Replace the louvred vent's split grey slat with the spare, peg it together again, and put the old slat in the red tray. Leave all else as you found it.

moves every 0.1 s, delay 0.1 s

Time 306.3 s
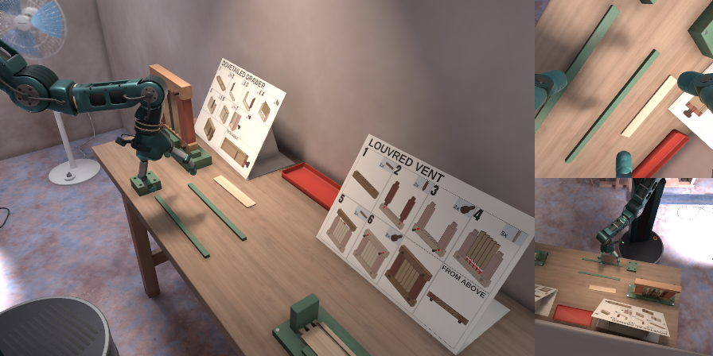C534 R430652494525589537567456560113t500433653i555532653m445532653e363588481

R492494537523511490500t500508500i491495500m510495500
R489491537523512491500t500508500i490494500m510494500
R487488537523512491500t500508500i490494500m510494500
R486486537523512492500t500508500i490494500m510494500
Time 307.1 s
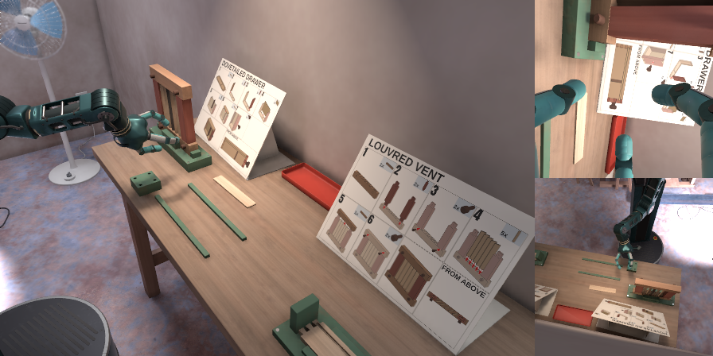C534 R421641526562543566561421495065t500452653i532519653m468519653e333606480

R481478534523511493500t500512500i489493500m511494500
R480476535523511492500t500513499i495497499m506497499
R482475534522511493500t500513499i495497499m505497499
R486475532520511494500t500513500
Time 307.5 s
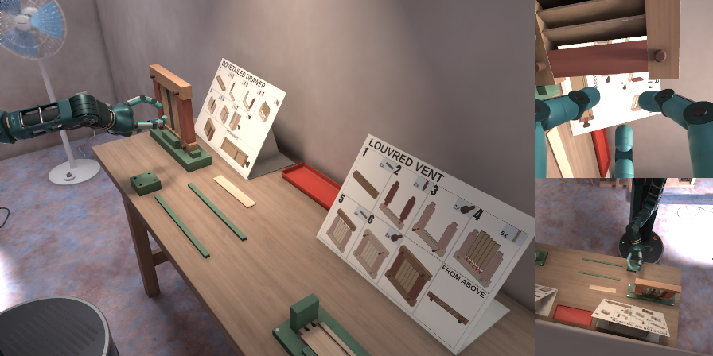C534 R414631540576514563549423459038t500467653i522512653m479512653e317610480

R497481526515508496500t500506497i488493495m512493495
R509491520t500501500i499499500m501500500
R512498512502500499500t500502500i499500500m501500500
R507500506t500511497i491495496m509495496
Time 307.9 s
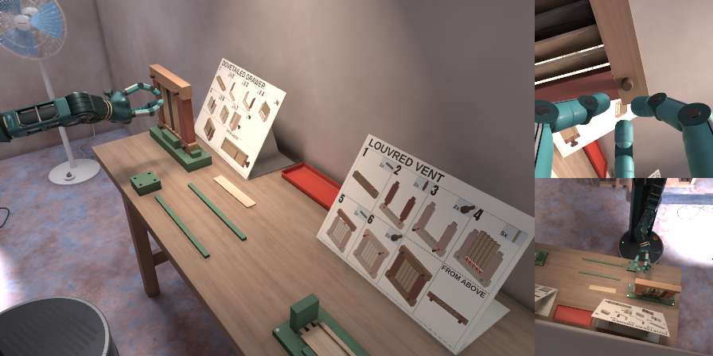C534 R414624550582500557540429442023t500475651i515509651m485509651e313610480

Rt500500501i503502502m497502502
Rt500501500i499499500m501499500
Rt500496502i507504503m492504503
Rt500499501
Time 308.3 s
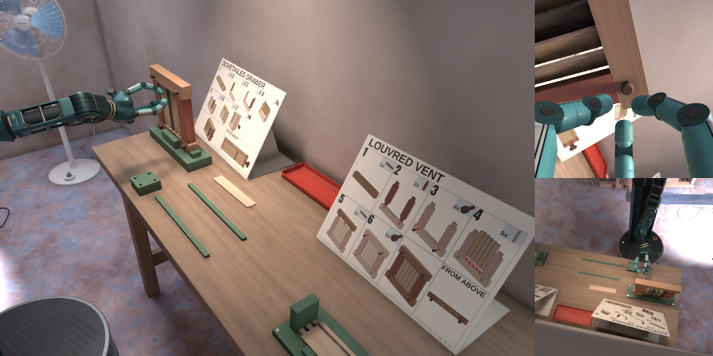C534 R415624551582500557541429442021t500479652i515509651m485509651e315610481

R503500501i504502501
R509499506
R514497512500501500500
R515497514
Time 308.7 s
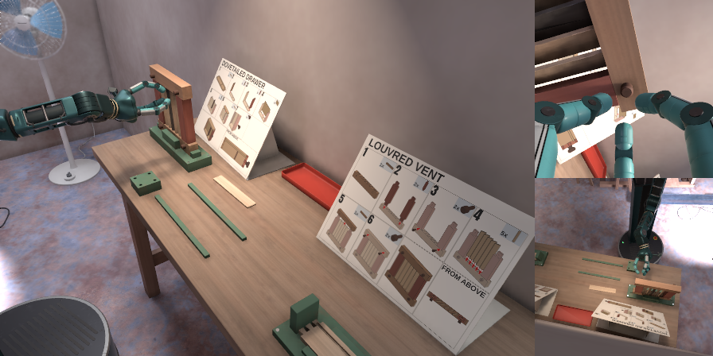C534 R418624553582500557540429442027t500478652i519511652m481511652e316610482

R513497512
R511498509
R509499507
R508500505
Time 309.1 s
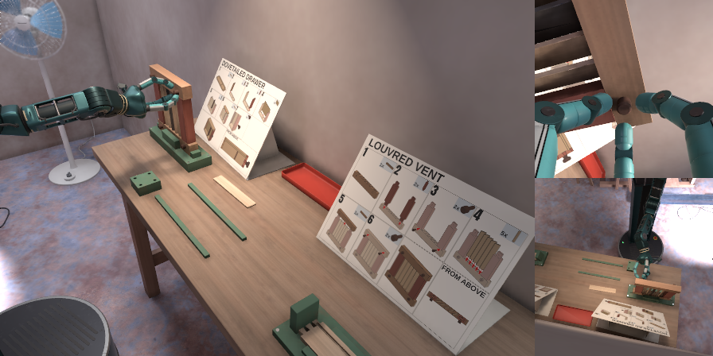C534 R423623557582500557540429442028t500478652i519511652m481511652e322609485

R506500504
hold
hold
hold
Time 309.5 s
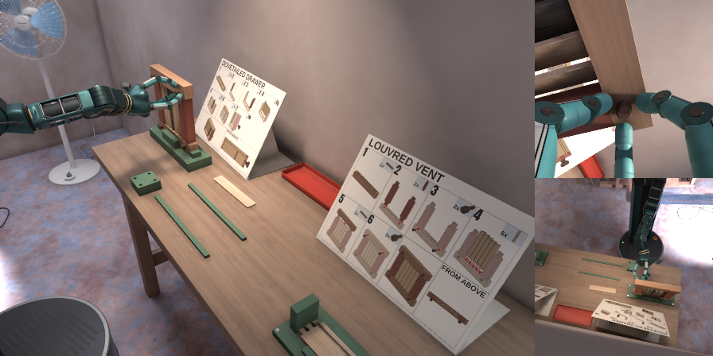C534 R425623559582500557540429442027t500478652i519511652m481511652e325608487

Rt500505500i496498500m504498500
hold
Rt500505500i496498500
Rt500505500i496498500m504498500
Rt500505500i496498500m504498500
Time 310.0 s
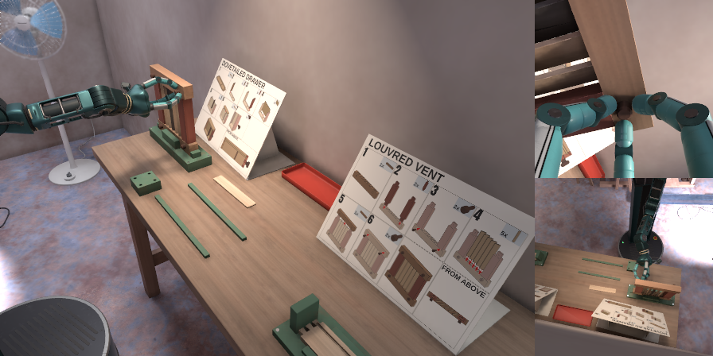C534 R425623559582500557540429442019t500483652i516509652m484509652e325608487

Rt500505500i496498500m504498500
Rt500500499i496497500m504498500
Rt500502499i499499499m501499499
Rt500514493i484491490m516491490
Rt500525485i471483477m528484478
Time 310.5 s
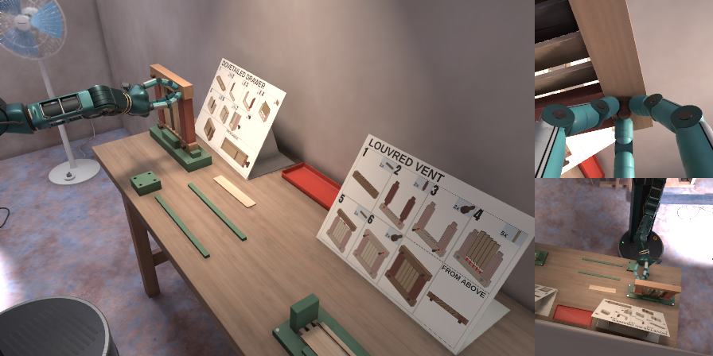C534 R425623559582500557540429442013t500485653i513508653m487507653e325608487

Rt500531479i464479468m535480469
Ri465480469
Rt500529480
Ri466480470
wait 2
R498500498
R496500497
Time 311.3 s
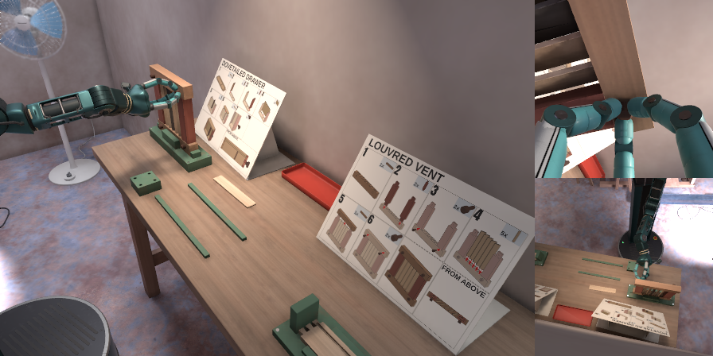C534 R425623559582500557540429442008t500488651i511507652m489506651e325608487

R494500496
R494500496
R494500496
R494500495
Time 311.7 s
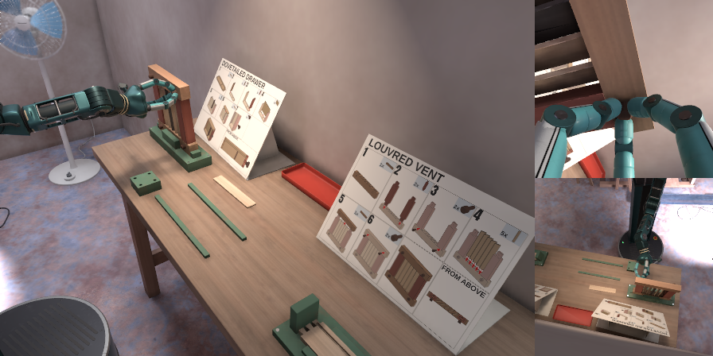C534 R423623557582500557540429442008t500488651i511507651m489506651e323608486

R492500494
R488500492
R482500487500500501500
R477502482500501503500
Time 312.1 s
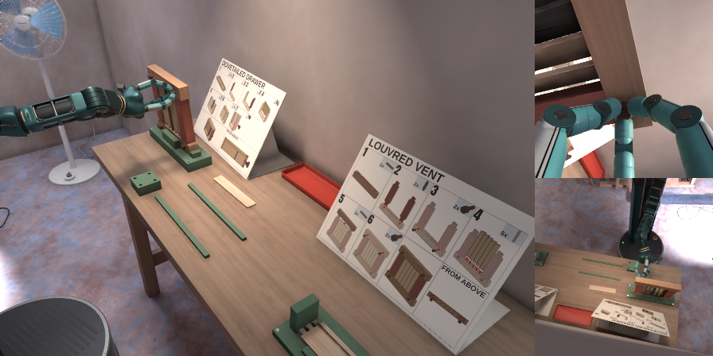C534 R421623556582500557540429442009t500488651i511507652m489506651e321609484

R480509481499503509500
R489515485498504515500
R498518490497505518500
R502520492497506519500
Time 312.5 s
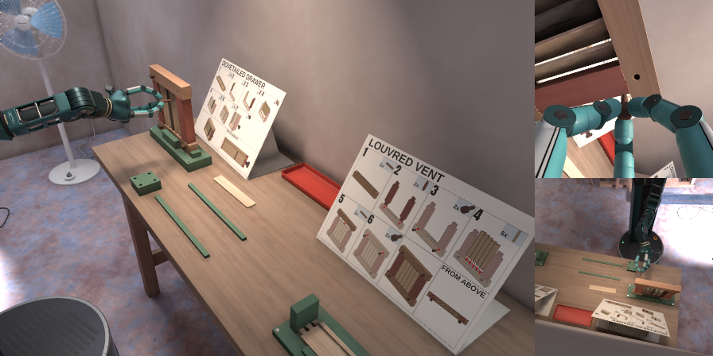C534 R414627548584514553548435441008t500488651i511507651m489506651e314610481

R502518493497506519500
R500516492496506518500
R499514492496506518500
R499514493496506519500
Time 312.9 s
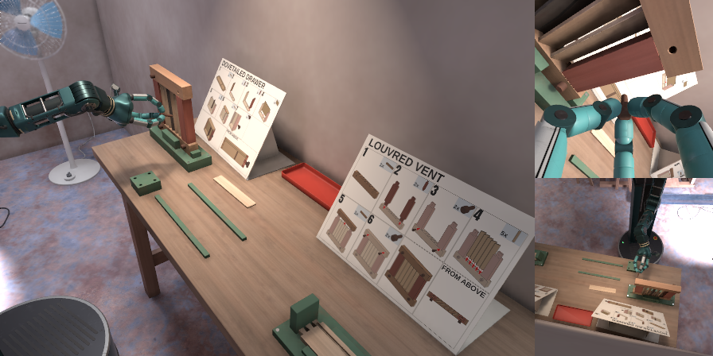C534 R414636545581538545559446439008t500488651i511507651m489506651e317610482

R500515493496506519500
R500515493495507518500
R499514493495507518500
R498512494496507518500
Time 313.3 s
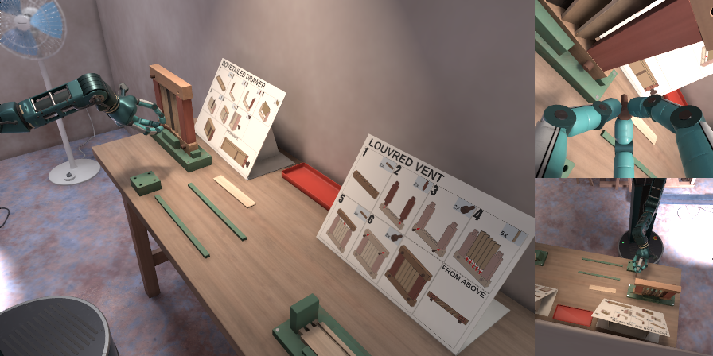C534 R413642542571561534565459436008t500488651i511507651m489506651e323609485

R497512493496507518500
R497512493495507518500
R497511493495507518500
R496510493495507518500
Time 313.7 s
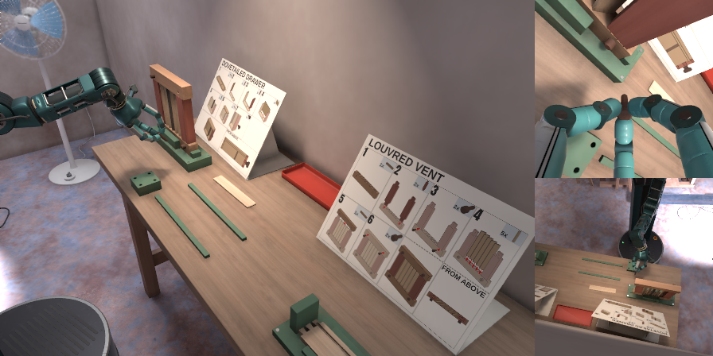C534 R412648538556580523568473432008t500488651i511507651m489506651e330606488

R495510493495507518500
R495510492495507518500
R494510492495507518500
R494509492495507518500
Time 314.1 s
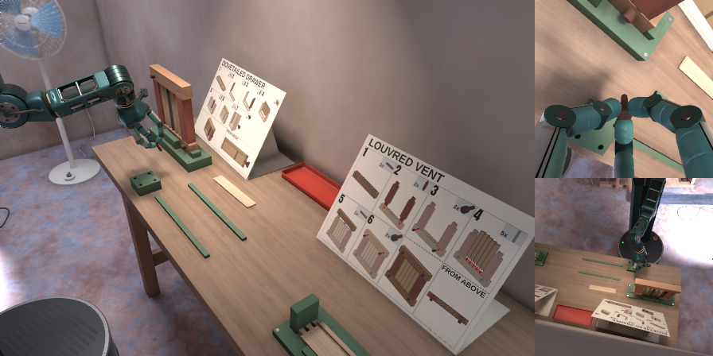C534 R409653535535593512566485426008t500488651i511507651m489506651e338603490

R494508492495507518500
R493509492495507518500
R492513492495507516500
R493516493496506514500
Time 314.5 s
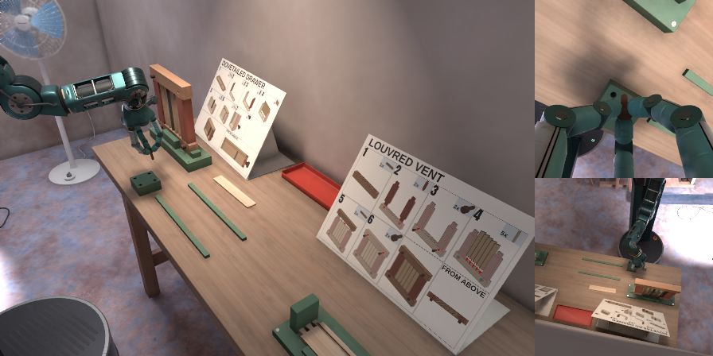C534 R405657531510599503560496420008t500488651i511507651m489506651e347598493

R496518495498504509500
R498517498
R499512499
hold
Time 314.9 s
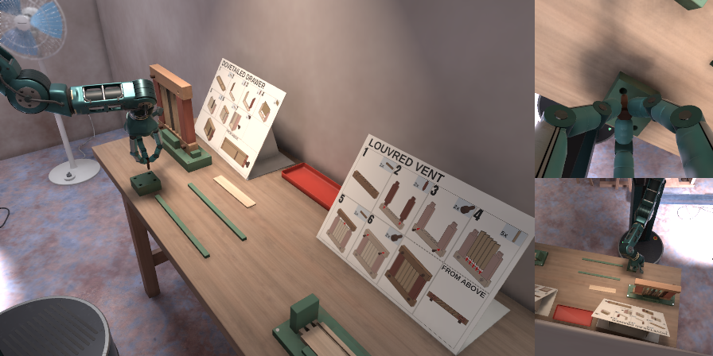C534 R403664529499600500556501417008t500488651i511507651m489506651e352595493

hold
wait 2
R499501501
R499503501
R499505501
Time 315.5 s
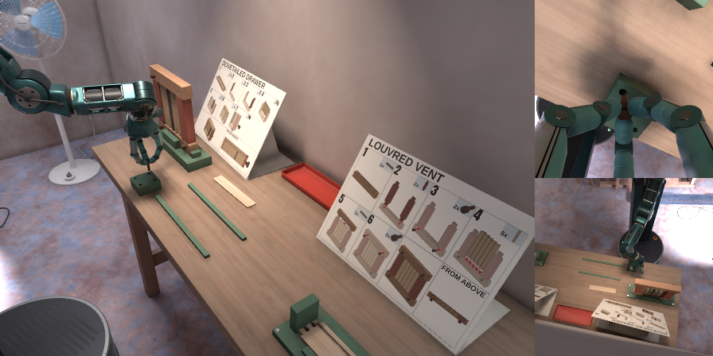C534 R403665529500600500556500417008t500488651i511507651m489506651e352595493

R500505501
R500505500
R500505500
R500506500
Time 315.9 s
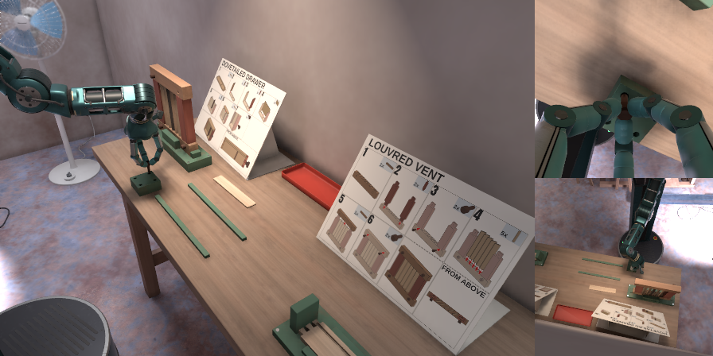C534 R403667530500600500557500418008t500488651i511507651m489506651e353595494

R500506500
R500505500
R500505500
R500505500
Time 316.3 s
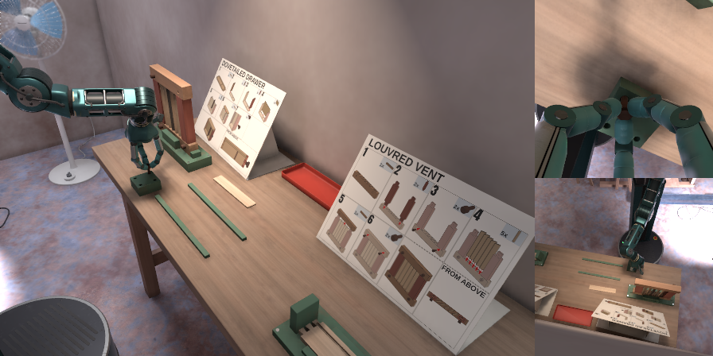C534 R403669530500600500556500417008t500488651i511507651m489506651e353594494

R500506500
R500506500t500528481i466479469m533480470
R500506500
R500505500
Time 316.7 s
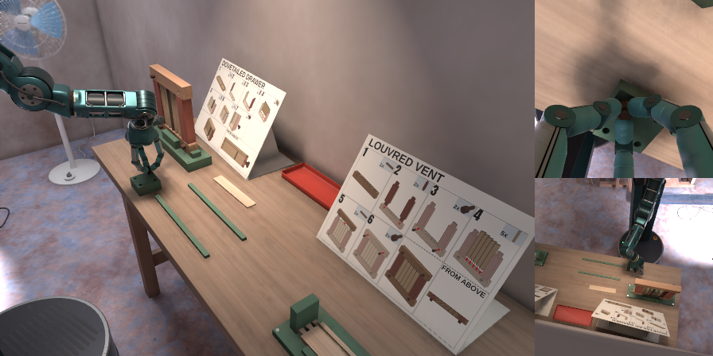C534 R403672530500600500556500417008t500488651i511507651m489506651e354594494

R500505500
hold
hold
hold
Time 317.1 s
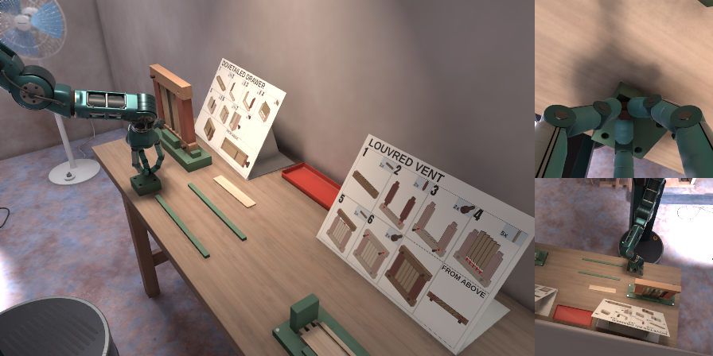C534 R403674530500600500556500417008t500488651i511507651m489506651e355593495

Rt500515492i481488487m519489488
Rt500501500i499500500m501500500
Rt500499500i501500500m499500500
Rt500499500i501501500m499501500
Rt500498499i501501499m499501499
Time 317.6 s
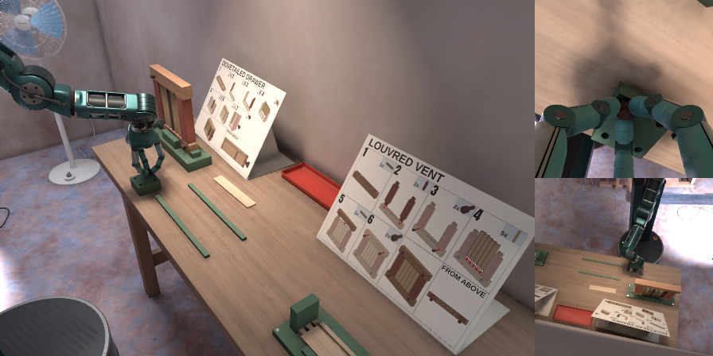C534 R403674530500600500556500417012t500486652i513508652m487507652e355593494

Rt500498499i501501499m498501499
Rt500493500i505503500m494503500
hold
hold
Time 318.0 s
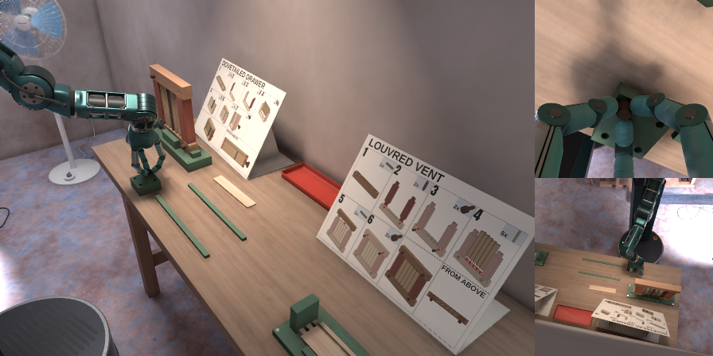C534 R403674530500600500556500417018t500483652i515509652m485509651e355593494

Rm498501501
R500493501500500499500t500499500
R500480503500499498500
R500473512502497493500
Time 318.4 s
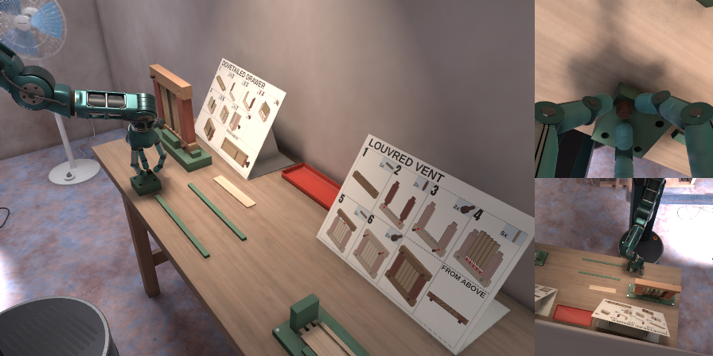C534 R403673530500600500556500417027t500478652i519511652m481511652e354594494

R498475527506495484500
R495480537509493477500
R493482540510493475500
R492482539510493475500
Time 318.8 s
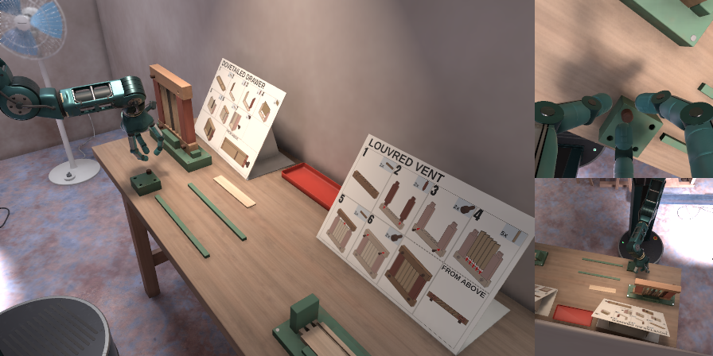C534 R403662539520598508561494421027t500478652i519511652m481511653e342601494

R491481538510493474500
R490480536510493474500
R488478534510492474500
R486476533510492474500
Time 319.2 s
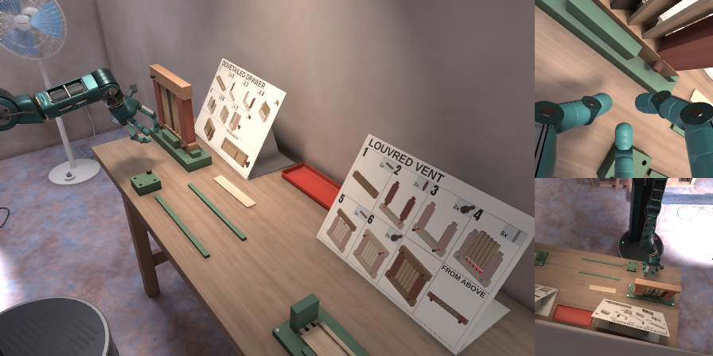C534 R401654556552582524564481426027t500478652i519511652m481511653e327606492

R485475532511493474500
R485474531511493475500
R484473530510493475500
R483471531510493474500
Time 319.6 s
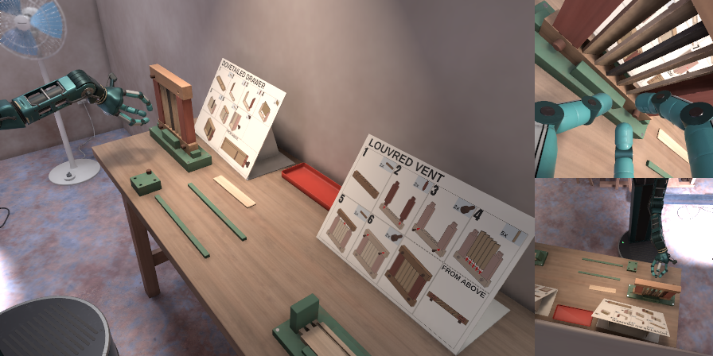C534 R395643570574553541562468429027t500478652i519511652m481511653e316609488

R482471530509493474500
R484471530509494475500
R487472530508494476500
R496478527506496482500
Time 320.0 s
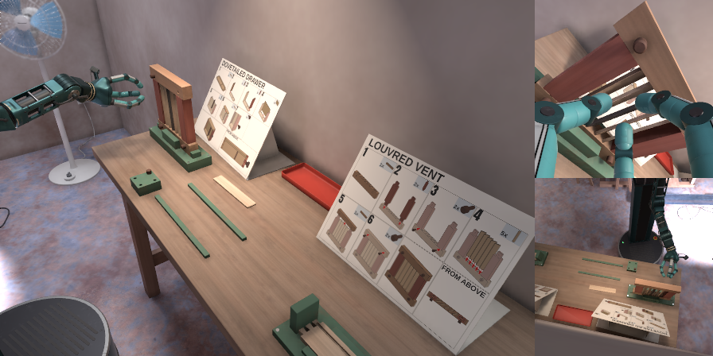C534 R389629583583517553554455429027t500478652i519511652m481511653e312610487

R508488521503498490500
R513496514
R508499506
hold
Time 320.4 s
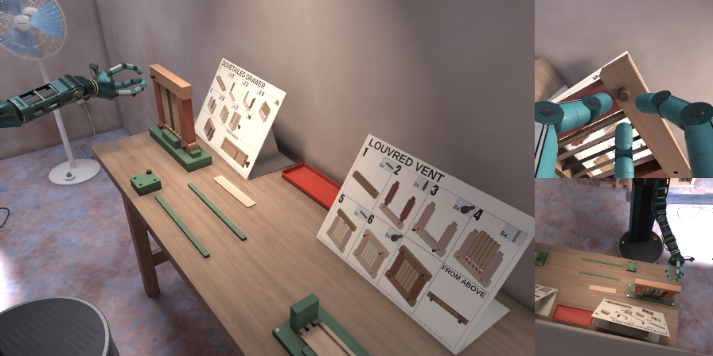C534 R390623593583500556548449428027t500478652i519511652m481511653e315609492

hold
hold
hold
R508500505
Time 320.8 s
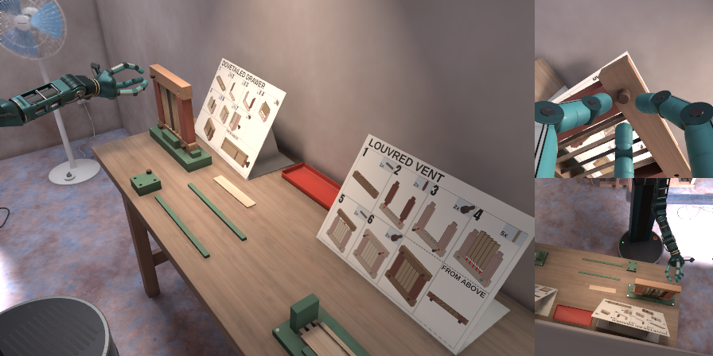C534 R391623593583500556548450429027t500478652i519511652m481511653e315609493

R515500509501499501500
R516500510
R512501508
R509500506
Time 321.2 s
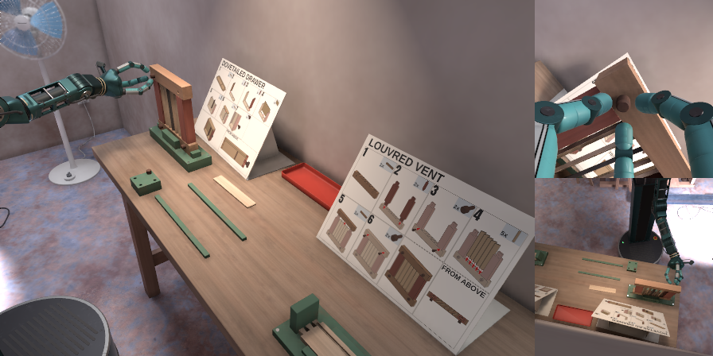C534 R395623596582500557549451429027t500478652i519511652m481511653e319607496

R506499505
R503500503
hold
hold
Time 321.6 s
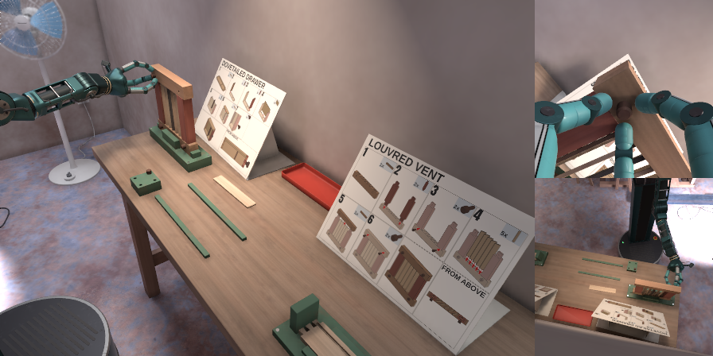C534 R398623598582500557550451429027t500478652i519511652m481511653e321606499

Rt500502500i498499500m503499500
Rt500504500i496498500m504497500
Rt500504500
Rt500504500i496498500m505497500
Rt500504500i496498500m505497500
